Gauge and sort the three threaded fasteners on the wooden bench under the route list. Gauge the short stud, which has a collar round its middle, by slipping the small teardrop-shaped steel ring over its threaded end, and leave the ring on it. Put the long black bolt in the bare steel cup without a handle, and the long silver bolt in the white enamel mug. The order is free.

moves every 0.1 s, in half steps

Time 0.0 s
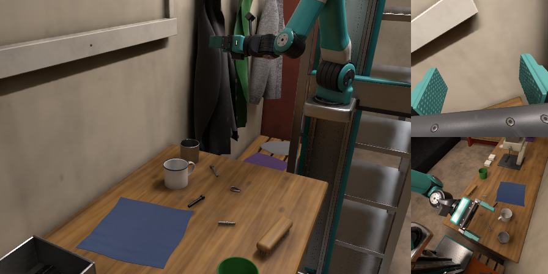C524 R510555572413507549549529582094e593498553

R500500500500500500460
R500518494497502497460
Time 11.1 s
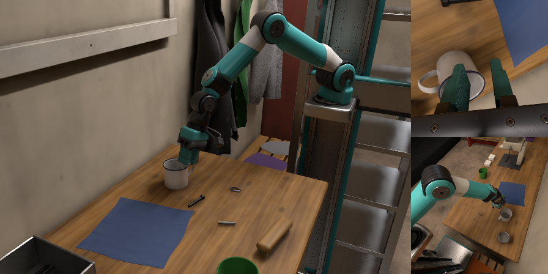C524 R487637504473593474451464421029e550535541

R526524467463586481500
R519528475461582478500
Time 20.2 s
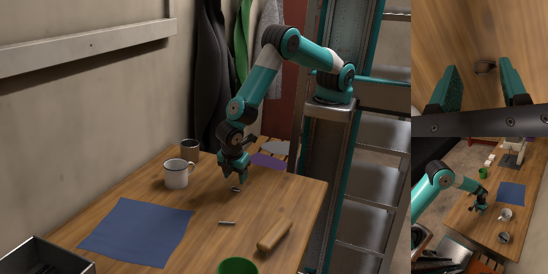C524 R529655511517594529584501446048e557544522

hold
R500500500500500500500
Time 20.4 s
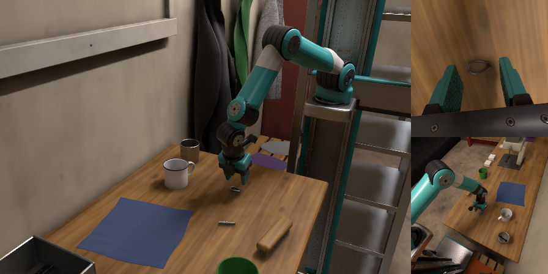C524 R530655511518594529585500448048e557544521

R499500502
R499502502497500501500
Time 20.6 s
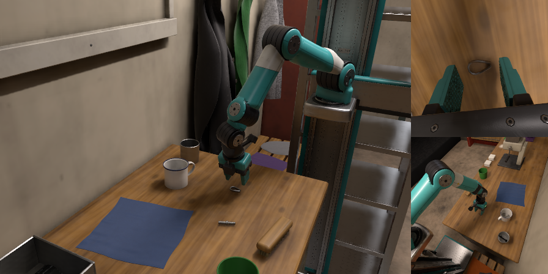C524 R530655511518594529585500448048e557544521

R498510504489498506500
R498520506478494511500
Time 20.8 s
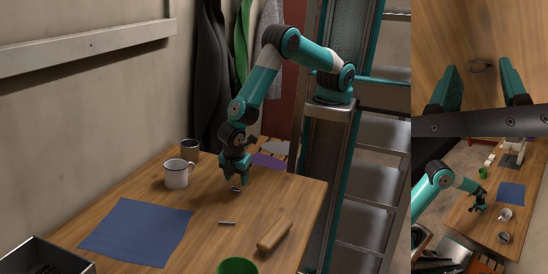C524 R530657511515596524586500449048e556543522

R500526506472492515500
R500526506472492517500
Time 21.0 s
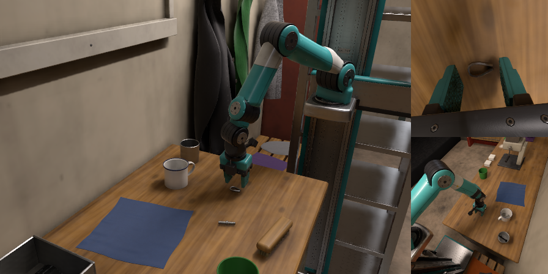C524 R530660512509599514588499452048e556542525

R500524504478494513500
R501520503486496507500
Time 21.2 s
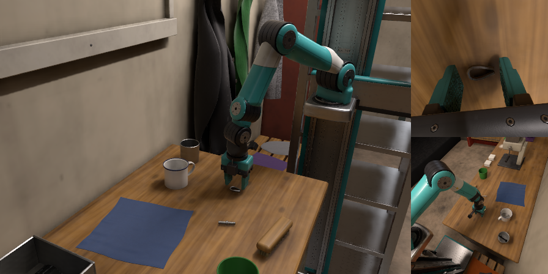C524 R530662512505600508588500453048e555541526

R501522503
R499522502
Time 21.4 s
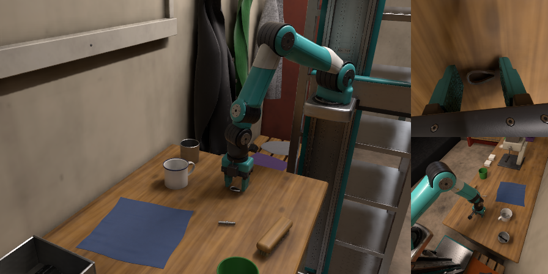C524 R530664512504600506589500454048e554542527

R500516500
R500504500
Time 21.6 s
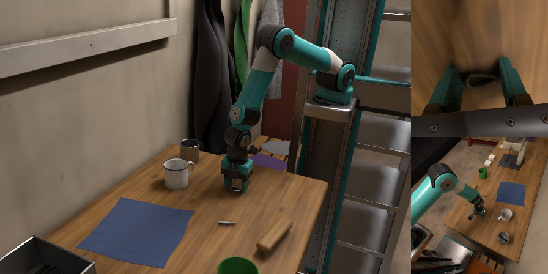C524 R530666512504600506589500454048e553544526

hold
R500500500500500500460
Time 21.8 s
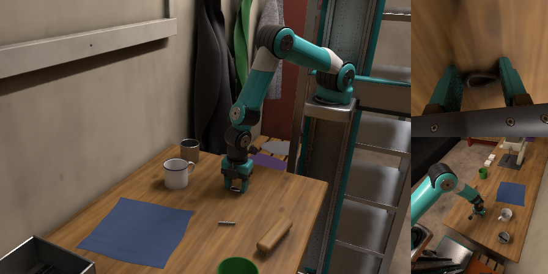C524 R530666512504600506589500454048e553544526

R500500500500500500460
R500500500500500500460
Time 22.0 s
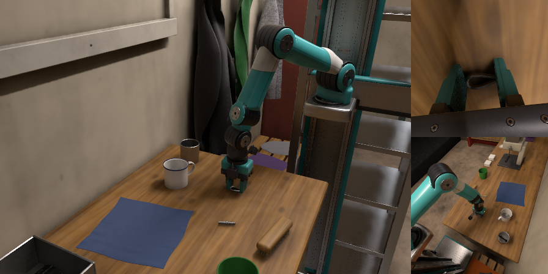C524 R530666512504600506589500454037e553544526

R500500500500500500490
R500500500500500500490
R500498500500500500490
hold
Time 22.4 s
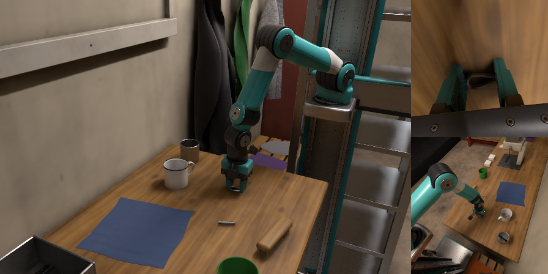C524 R530666512504600506589500454037e553544526

hold
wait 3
R499478491499494502500
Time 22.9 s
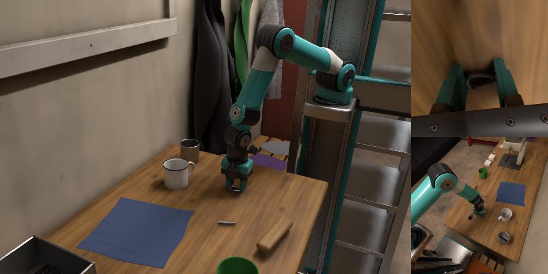C524 R530665512503600506589500454037e553544526

R499456480500482506500
R497458460502456512500
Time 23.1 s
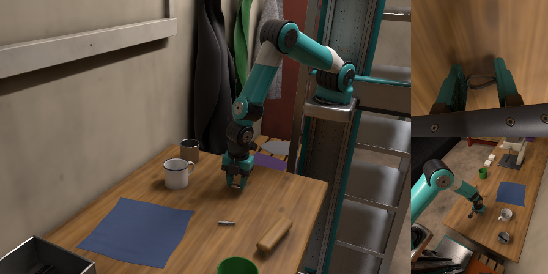C524 R529660510500600506593503463037e555540526

R494474439504430517500
R493486428507418520500
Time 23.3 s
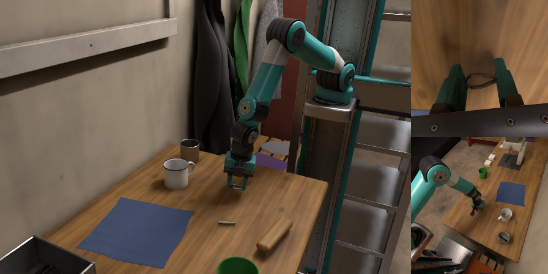C524 R529658502491599507599509491037e560539522

R492490430509418521500
R492496430513418522500
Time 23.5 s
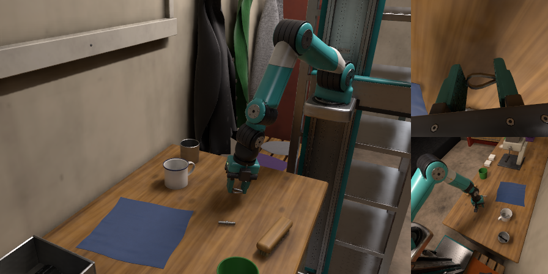C524 R527657495482598506596516521037e564539517

R492496434517418522500
R493496432521418522500
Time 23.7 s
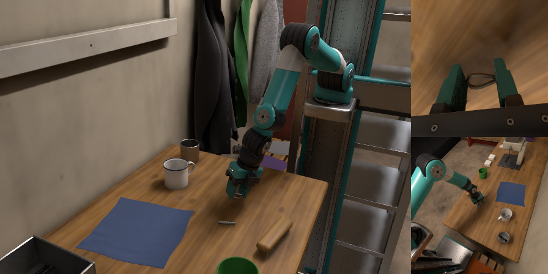C524 R527657488472596506584521550037e568541512

R493496432526420521500
R494496431530422523500
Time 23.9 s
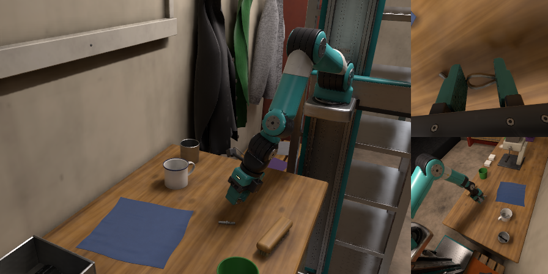C524 R526656482465594506569521570037e572544508

R495494433530426521500
R495494433533430520500
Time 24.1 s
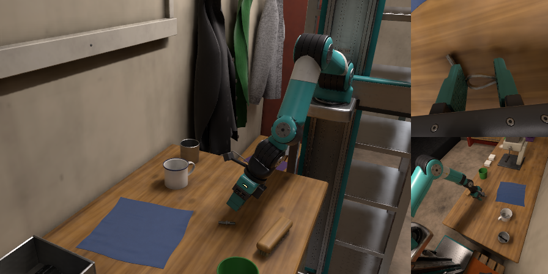C524 R525656475457590506545516588037e576547503

R495494438531440519500
R497496449526454515500
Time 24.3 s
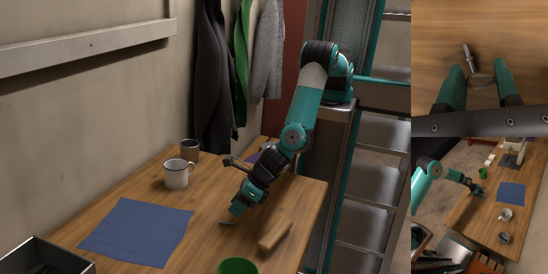C524 R525655468449586505522507597037e579551500

R497496471517472511500
R497498486509486506500
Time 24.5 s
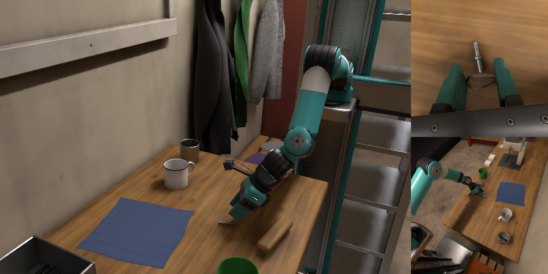C524 R524655464445583505510500600037e581553498

hold
hold
hold
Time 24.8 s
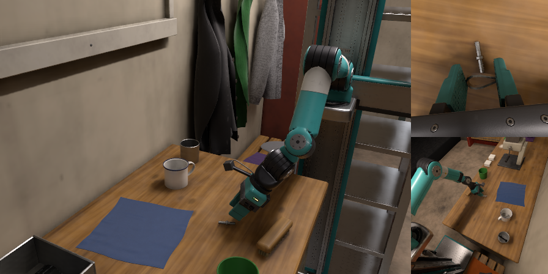C524 R524655464445583505509500600037e581553497

R498516504
R495532507500498500500
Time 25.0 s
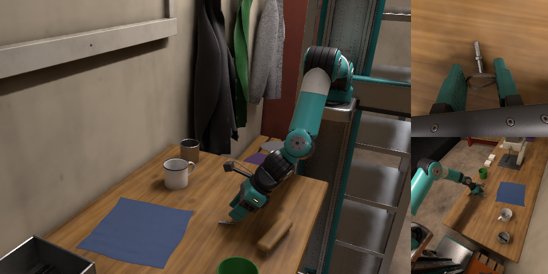C524 R524657464445583505509500600037e581554497

R493534506
R494524504
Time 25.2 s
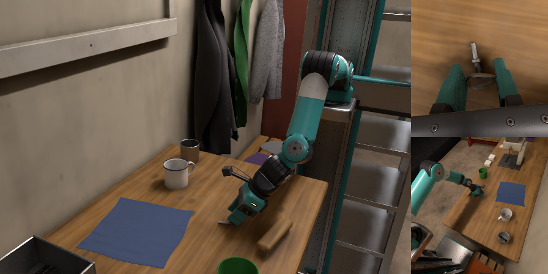C524 R523660465444583505508500600037e580557497

R496518500
R497516501
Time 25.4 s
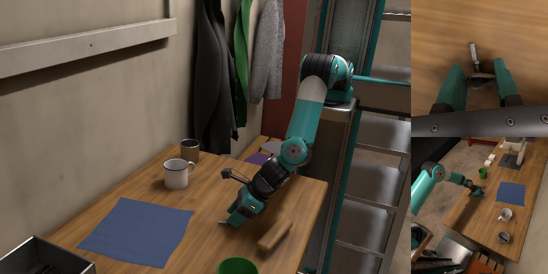C524 R523662465444583505508500600037e579559497

hold
R500502500
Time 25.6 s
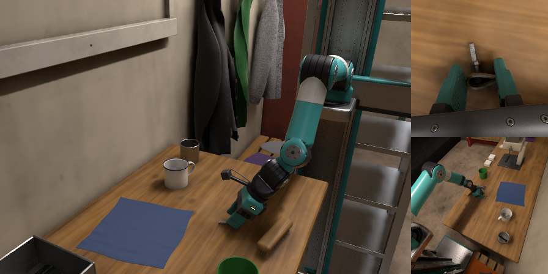C524 R523663465444583505508500600037e579560496

R500500500
hold
R500500500500500500510
R500500500500500500509
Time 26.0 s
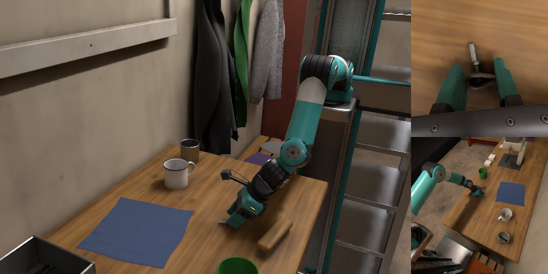C524 R522663465444583505508500600037e579560496

hold
hold
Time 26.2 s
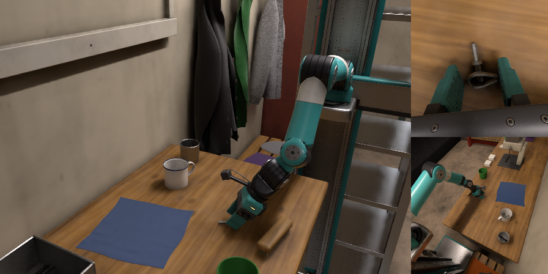C524 R522663465444583505508500600046e579560496

hold
hold
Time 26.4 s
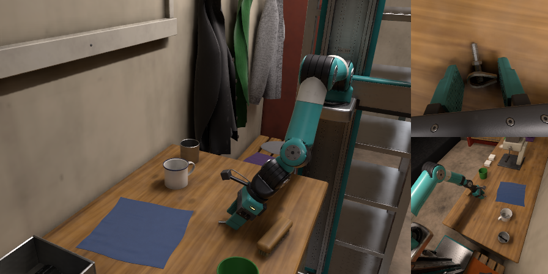C524 R522663465444583505508500600046e579560496

R480484501
R461474501499500502476
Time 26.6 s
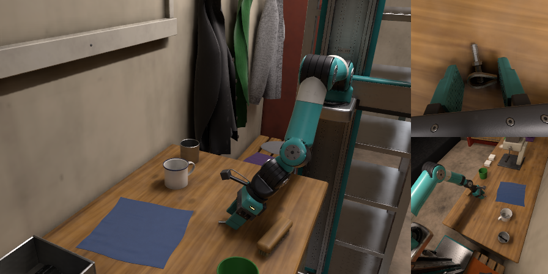C524 R521662465444583505508500600046e578559497

R454484501
R461506499501498503500
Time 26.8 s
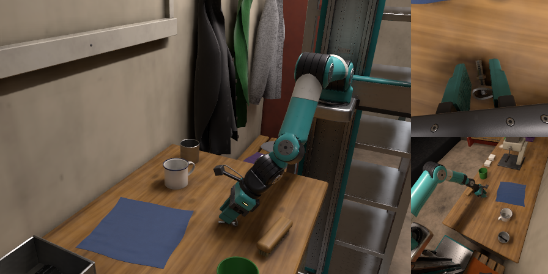C524 R517660465444583504508500600027e576559498

R474518500
R491522501
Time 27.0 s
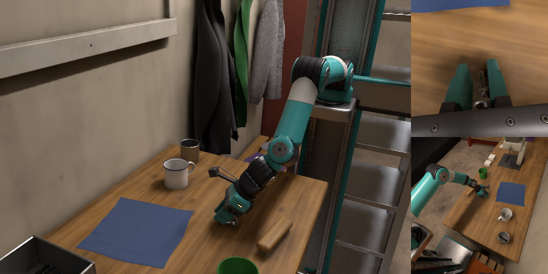C524 R513662465443582504508500600022e574562499

R498514499
R500506500
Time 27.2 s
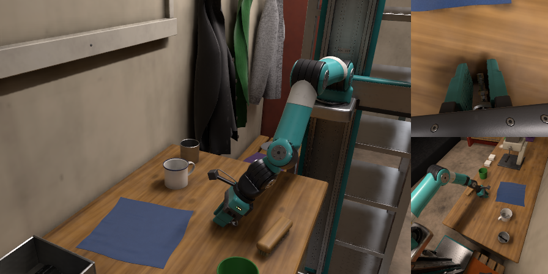C524 R513664465443582504508500600022e574564498

hold
R500498500500500500478
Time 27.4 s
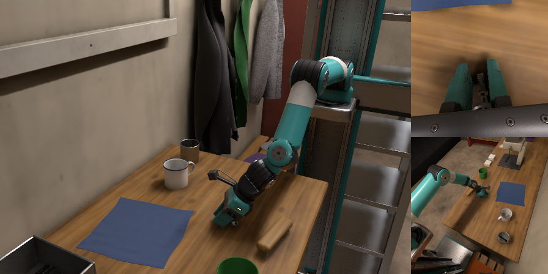C524 R513663465443582504508500600022e574564498

R500500500
hold
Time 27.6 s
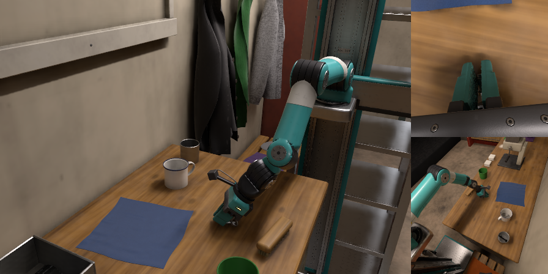C524 R513663465443582504508500600007e574564498

hold
hold
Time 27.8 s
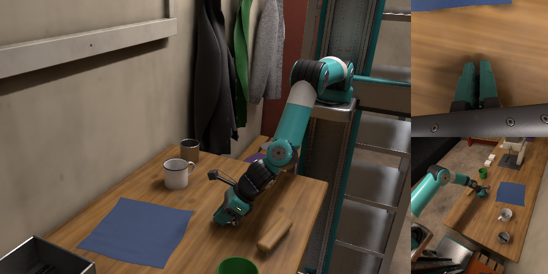C524 R513663465443582504508500600006e574564498

hold
R500502500499500487500
R500502500497500475500
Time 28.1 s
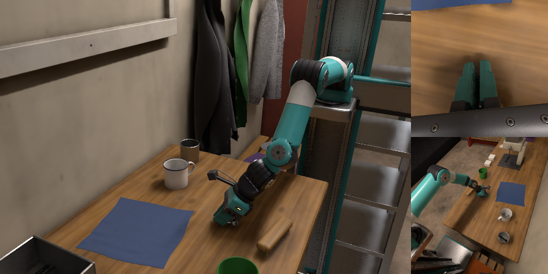C524 R513664465446584504508500600006e573563499

R500500500498500473500
R504498500499500476500
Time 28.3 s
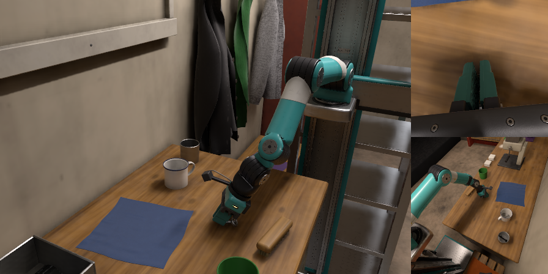C524 R513664465455589503508500600006e570562501

R507498499500500485500
R511498500
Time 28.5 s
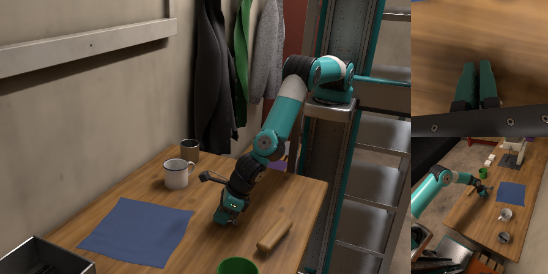C524 R513664465460592503508500600006e569562502

R512494498499500502500
R509492499500500506500
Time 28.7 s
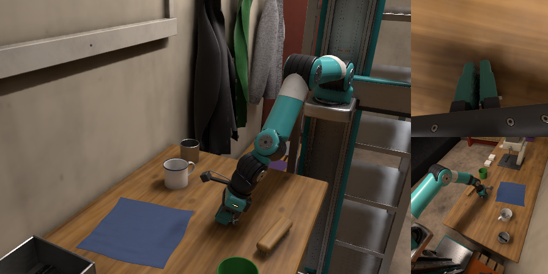C524 R515663465460592503508500600006e570561502

R506492500500500515500
R504494502503500520500
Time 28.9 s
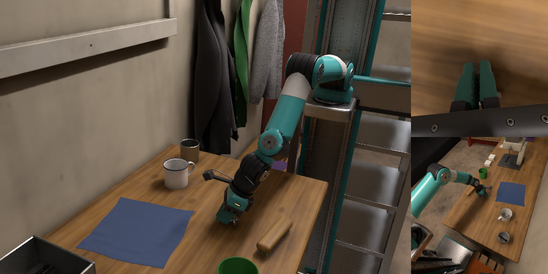C524 R515662465456590503508500600006e572560501

R502498501502500516500
R501508503
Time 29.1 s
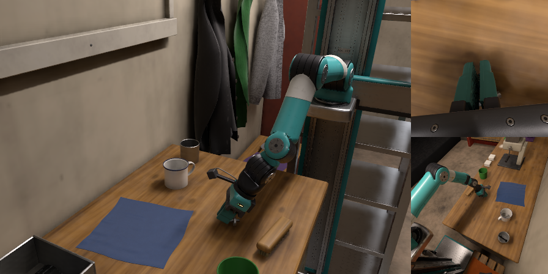C524 R516662465450587504508500600006e573560500

R501512503500500496500
R500510500499500491500
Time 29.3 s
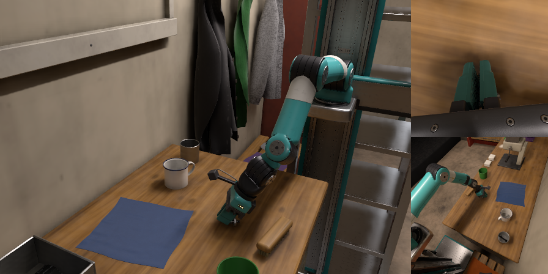C524 R516663465451587504508500600006e573561500

R499506502499500493500
hold
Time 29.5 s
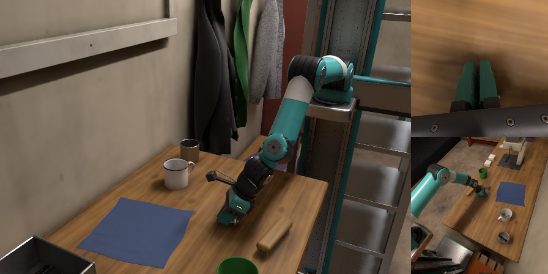C524 R516664465453588504508500600006e572561500

hold
hold
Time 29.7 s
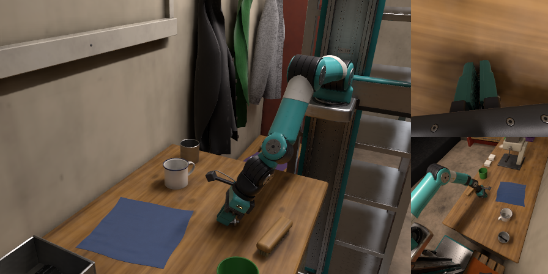C524 R516664465453588503508500600006e572561500

R499500502500500500510
R499500502500500500509
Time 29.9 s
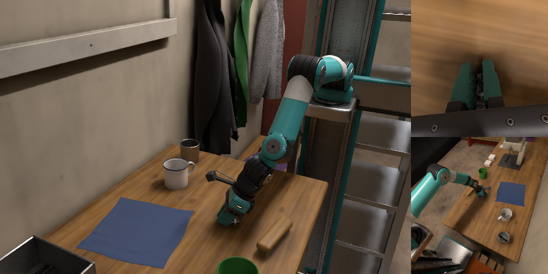C524 R516664466454588503508500600012e572561500

hold
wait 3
R498474499
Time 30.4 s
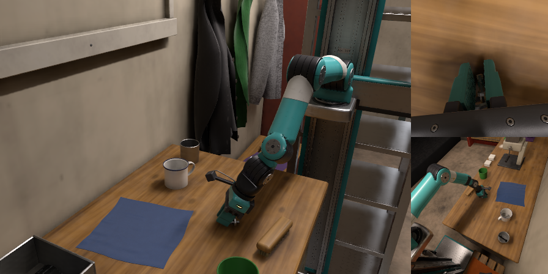C524 R516664466454588503508500600015e572561500

R497446501
R503424510
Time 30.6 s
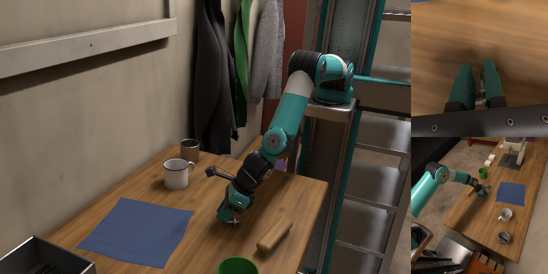C524 R515660466453588503508501600015e573556501

R512414518
R521402523
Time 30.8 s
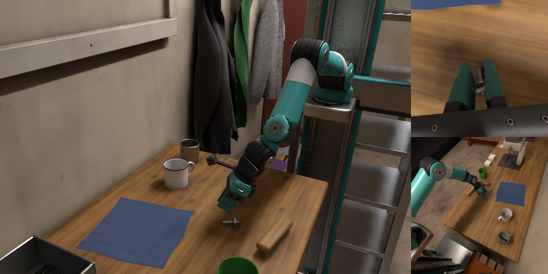C524 R516649468453588503508501600015e574548504

R524402525500500500540
R523408524500502500540
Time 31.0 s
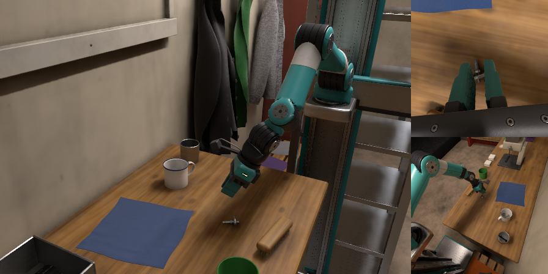C524 R519638470453588503507501600017e577538507

R520424521503502499540
R514444514503500499540
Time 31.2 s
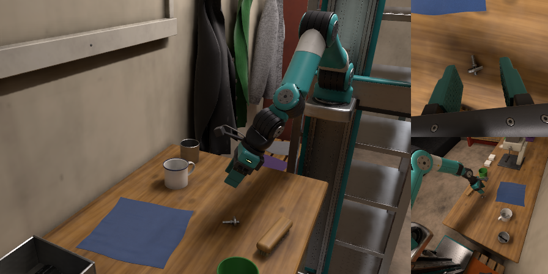C524 R521630473453588503508500600057e580531511

R509462510500500500537
R505486504
